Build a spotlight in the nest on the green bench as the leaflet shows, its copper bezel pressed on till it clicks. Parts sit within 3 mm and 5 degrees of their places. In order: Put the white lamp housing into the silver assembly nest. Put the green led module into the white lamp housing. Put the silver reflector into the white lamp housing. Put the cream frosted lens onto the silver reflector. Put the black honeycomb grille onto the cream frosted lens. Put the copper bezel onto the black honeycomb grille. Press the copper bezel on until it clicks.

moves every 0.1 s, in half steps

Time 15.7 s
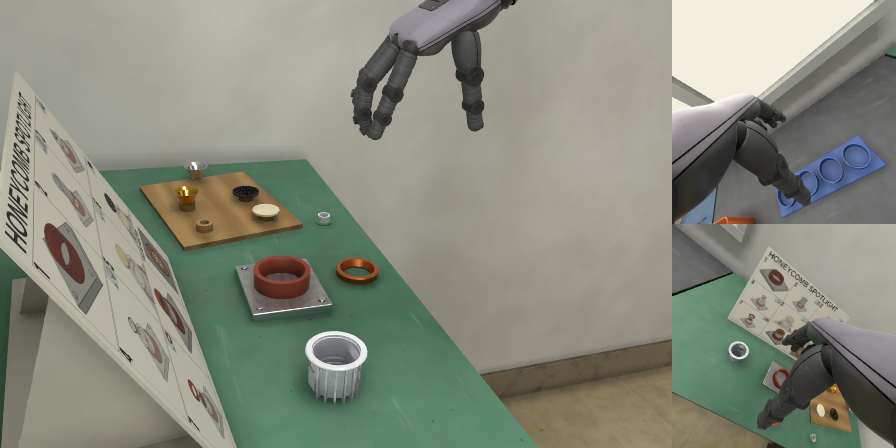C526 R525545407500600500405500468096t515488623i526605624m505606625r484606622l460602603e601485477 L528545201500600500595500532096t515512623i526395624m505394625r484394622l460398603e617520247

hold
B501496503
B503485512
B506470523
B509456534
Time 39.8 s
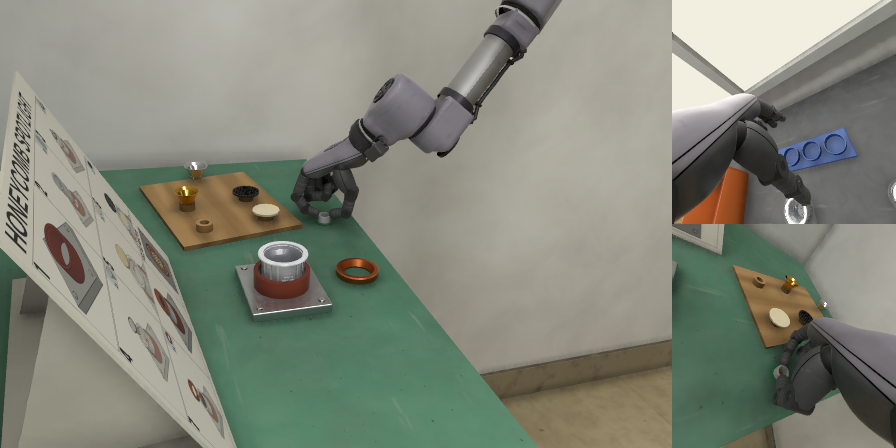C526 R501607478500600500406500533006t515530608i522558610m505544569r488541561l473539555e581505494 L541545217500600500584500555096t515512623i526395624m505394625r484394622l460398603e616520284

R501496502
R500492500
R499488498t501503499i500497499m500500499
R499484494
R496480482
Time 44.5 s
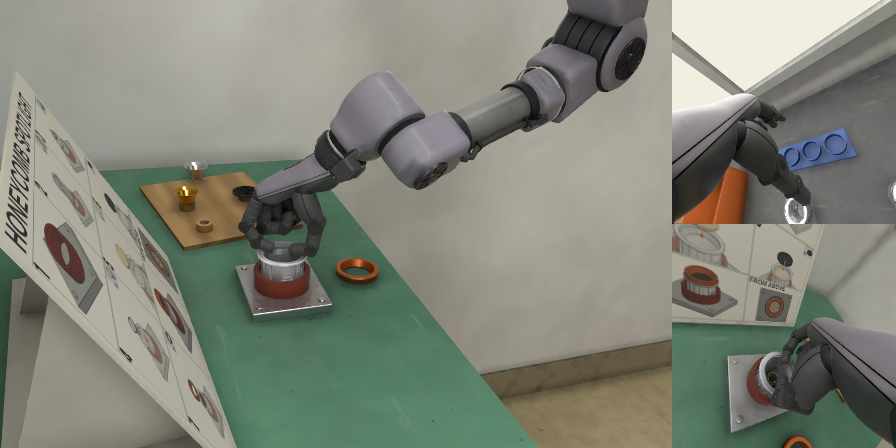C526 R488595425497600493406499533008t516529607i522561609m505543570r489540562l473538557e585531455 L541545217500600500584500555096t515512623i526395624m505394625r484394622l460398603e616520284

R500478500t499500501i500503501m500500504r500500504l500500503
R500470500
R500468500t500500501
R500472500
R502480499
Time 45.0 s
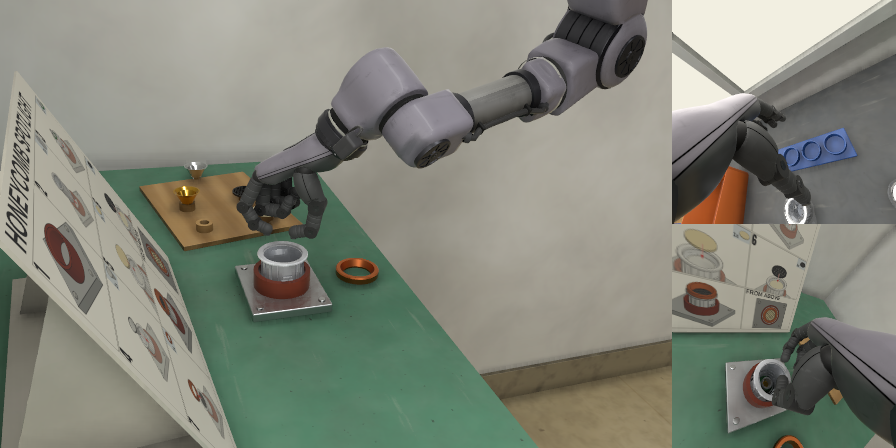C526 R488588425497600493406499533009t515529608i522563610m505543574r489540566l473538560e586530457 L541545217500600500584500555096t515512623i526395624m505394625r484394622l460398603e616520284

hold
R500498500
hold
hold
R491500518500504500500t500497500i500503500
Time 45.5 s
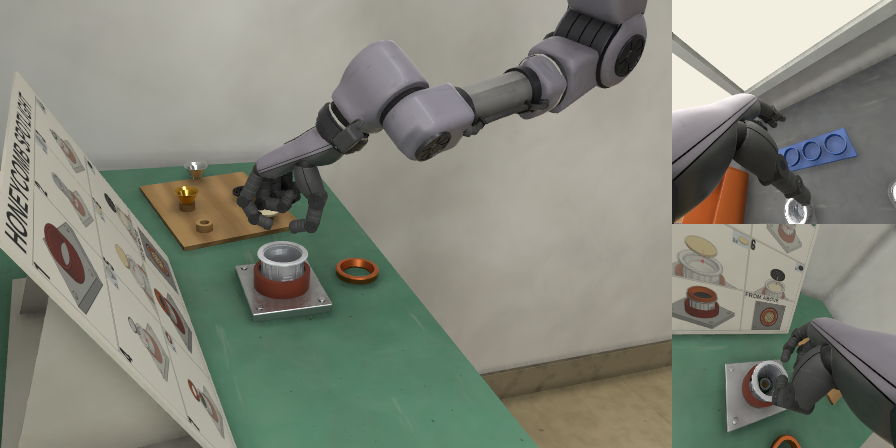C526 R488587425497600493406499533009t516529609i522564610m505543574r489540566l473538560e586530457 L541545217500600500584500555096t515512623i526395624m505394625r484394622l460398603e616520284

R482502536502508499500t500493500i501507500
R471504559502512499500t500490501i501509500
R462506577502512499500t500490501i501509500
R455506591502512499500
R451506600504512498500t500497499
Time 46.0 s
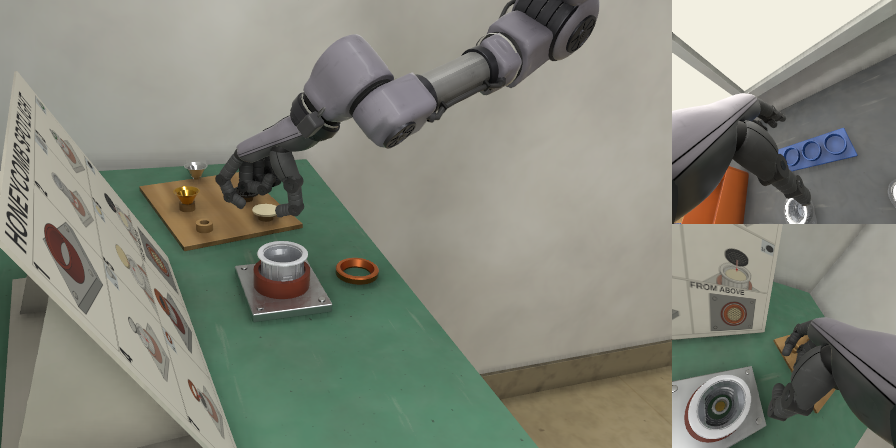C526 R479588443497600495410500543027t516517609i523575610m505543574r489540566l473538560e575525473 L541545217500600500584500555096t515512623i526395624m505394625r484394622l460398603e616520284

R451506600504512498500
R451508600502512499500i500501500
R449508601502510499500
R449506605502512499500
R452506601502512499500
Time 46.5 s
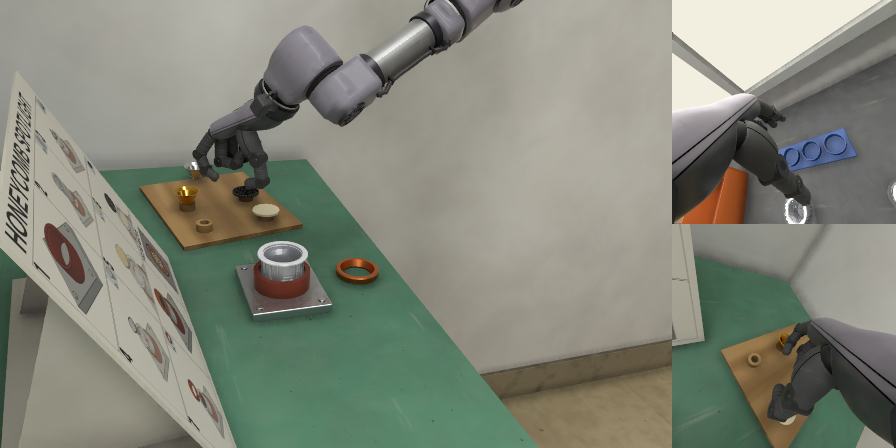C526 R466590469498600496414500552028t516517608i524576610m505543574r489540566l473538560e559512489 L541545217500600500584500555096t515512623i526395624m505394625r484394622l460398603e616520284

R451508600504512498500
R451508600504510498500
R449506601502510499500
R450506602503512501500
R451506600504512500500
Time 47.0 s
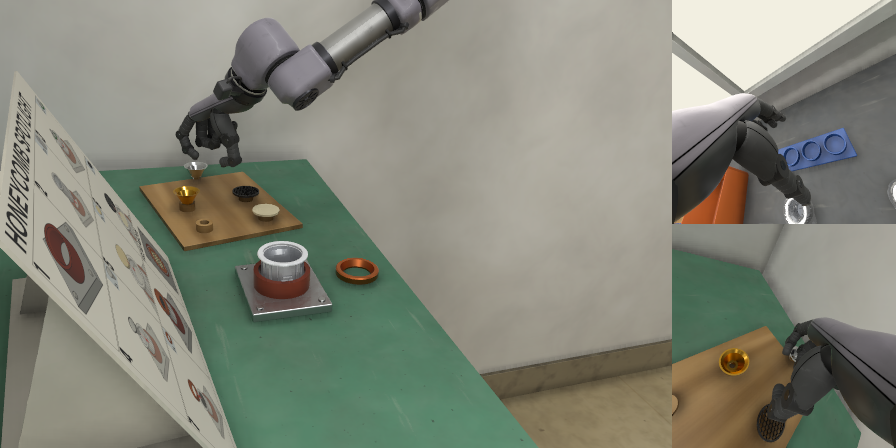C526 R453592496499600498420501560028t516517608i524576610m505543574r489540566l473538560e547506492 L541545217500600500584500555096t515512623i526395624m505394625r484394622l460398603e616520284

R456506588504512498500
R463506576502512499500
R474504555503510501500
R482504536504506500500
R491504518502504499500
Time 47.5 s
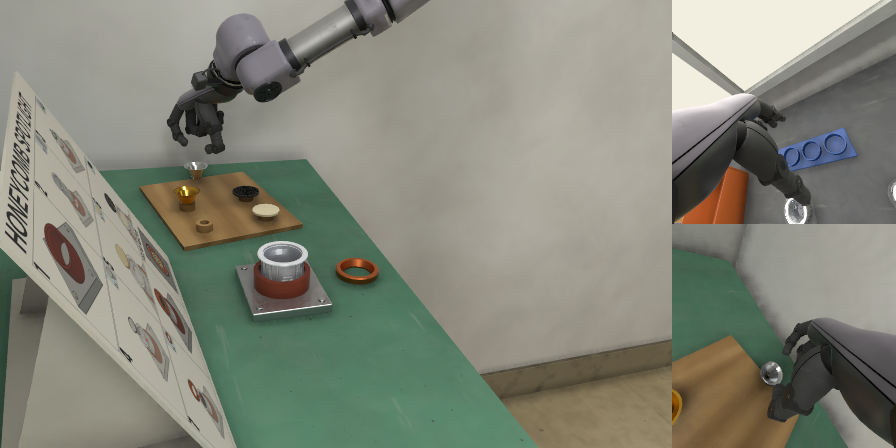C526 R445593511500600499425500566028t516517608i524576610m505543574r489540566l473538560e538508486 L541545217500600500584500555096t515512623i526395624m505394625r484394622l460398603e616520284

R496502506
hold
hold
R499502498
hold
hold
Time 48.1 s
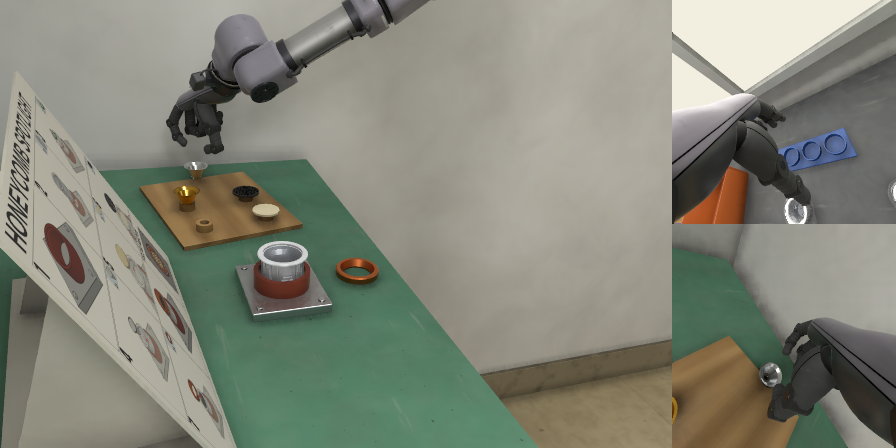C526 R445594512500600499426500567028t516517608i524576610m505543574r489540566l473538560e537509485 L541545217500600500584500555096t515512623i526395624m505394625r484394622l460398603e616520284

hold
R500514500
R497530499502500499500
R498538496
R498534496
R500524500
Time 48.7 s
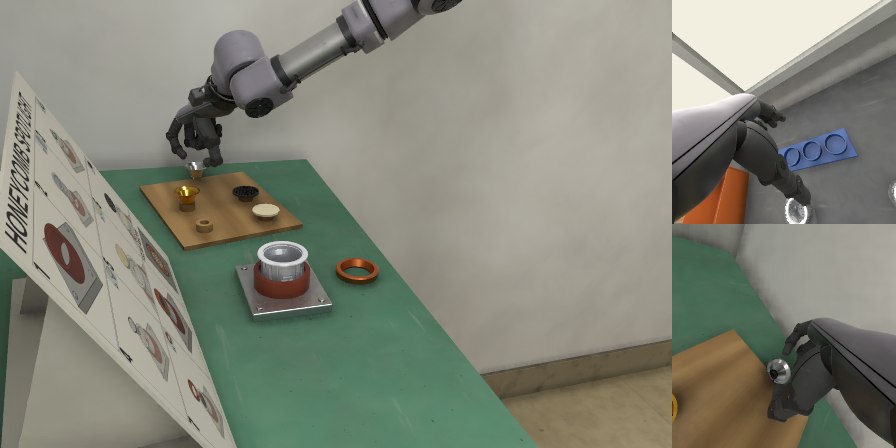C526 R445600511501600500425500567028t516517608i524576610m505543574r489540566l473538560e533513478 L541545217500600500584500555096t515512623i526395624m505394625r484394622l460398603e616520284

R501514502
R500506500
R500502500501500502500
hold
Rt500503500i500498500
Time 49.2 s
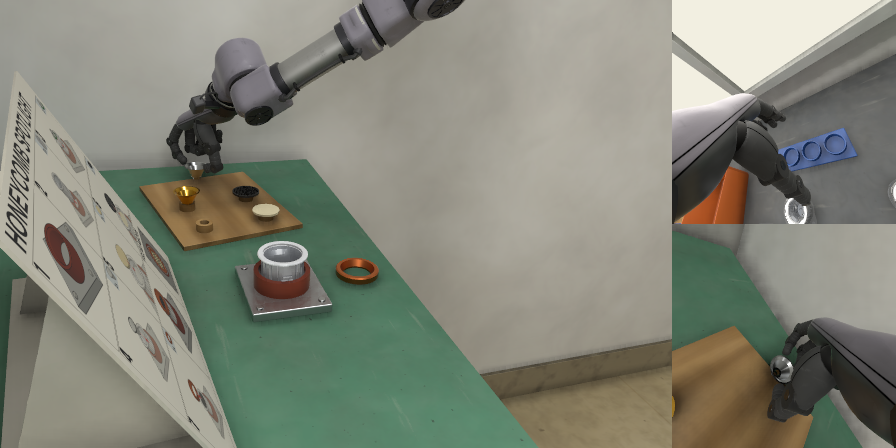C526 R445602511500600500425500567028t516517608i524576610m505543574r489540566l473538560e533514475 L541545217500600500584500555096t515512623i526395624m505394625r484394622l460398603e616520284

Rt500507500i500495500
Rt500506500
Ri500495500
Rt500498500i500499500
Rt500500499i500497499m500500499r500500499l500500499
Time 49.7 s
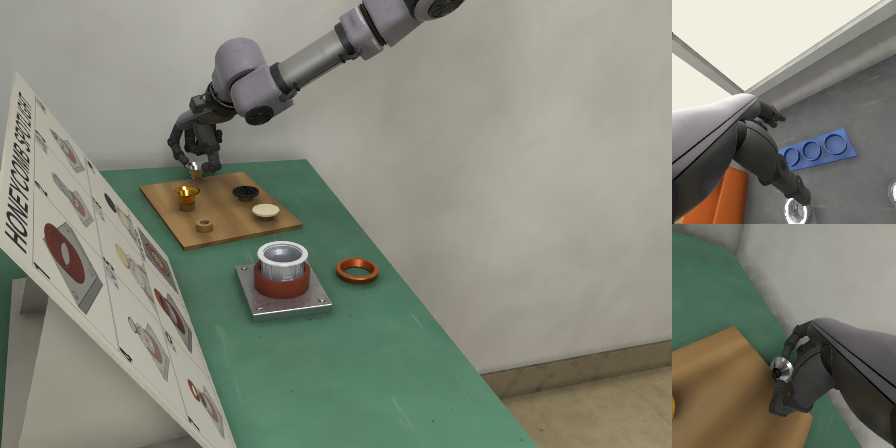C526 R444602511500600500425499567021t515522608i523571610m505543574r489540566l473538560e533514476 L541545217500600500584500555096t515512623i526395624m505394625r484394622l460398603e616520284

Rt500502499i500497498m500500497r500500497l500500497
Rt500503499i499496498
Rt501504500m500500497r500500497
Ri500497500m500500497r500500497l500500498
Rm500500497l500500498
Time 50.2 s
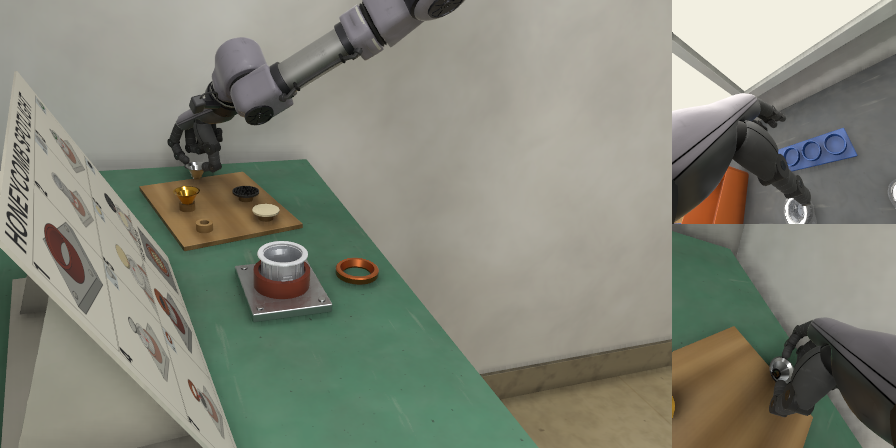C526 R444602511500600500425500567020t515522608i523570608m505543570r489540562l473538556e533514476 L541545217500600500584500555096t515512623i526395624m505394625r484394622l460398603e616520284

Rt500504499m500500497r500500497l500500498
Rm500500497r500501498l500501498
R500500500
R500498500
R500494500i500496499m500501499r500501499l500501499
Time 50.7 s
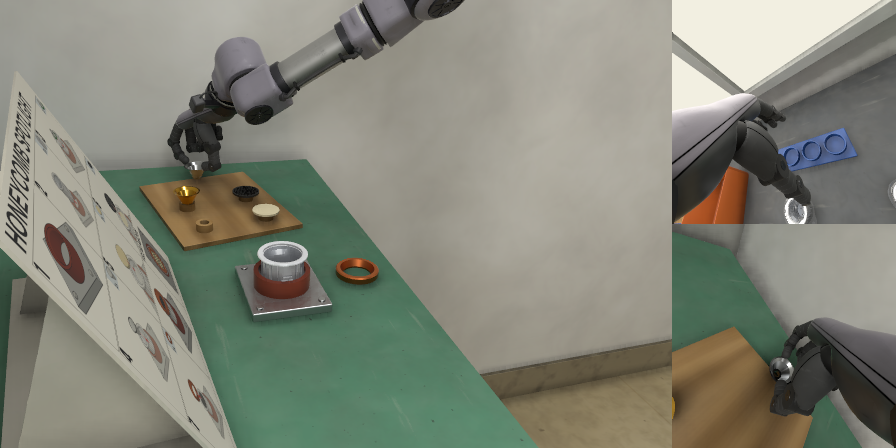C526 R444602511500600500425500567019t515523608i523570609m505543566r488541559l473539554e533514476 L541545217500600500584500555096t515512623i526395624m505394625r484394622l460398603e616520284

R500490500
R501486497
R506482490500496500500t501504499i500495498m500501499r500501499l500501499
R512474479498492501500
R520464464498490501500
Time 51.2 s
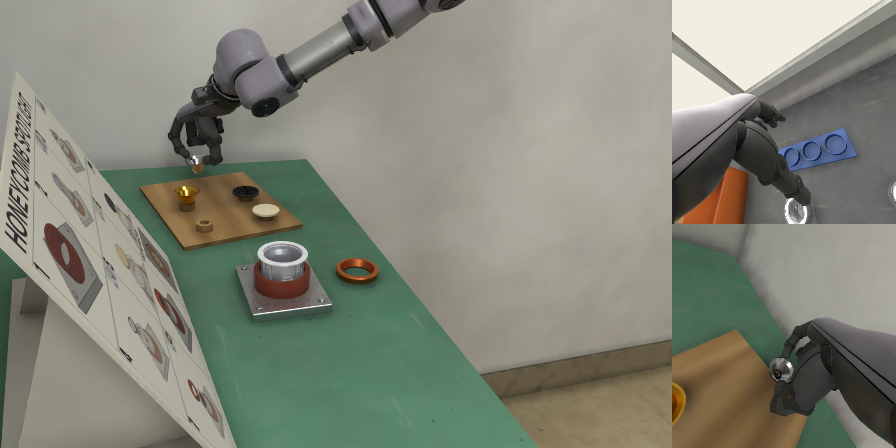C526 R445598510500600501424499565020t515523608i523570609m505545565r488543558l472540552e537512482 L541545217500600500584500555096t515512623i526395624m505394625r484394622l460398603e616520284

R527456447498488501500
R536452431497488499500
R541454420496490500500
R546462411496490500500
R547474406496488500500
